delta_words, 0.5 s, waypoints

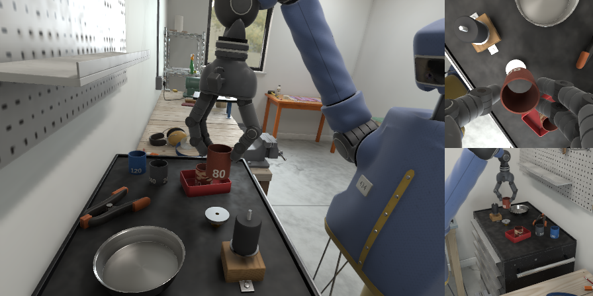R 17 191 493, 0 100 1, -92 0 40, 44, tips 0 -34 176, 15 33 178, -15 33 178. Camera 385, 4 36 93, 99 -10 0

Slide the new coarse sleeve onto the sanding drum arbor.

R right 51 up 10 near 102 tipnear 1 ccw 5 close 15t500505498i500497499m500496499
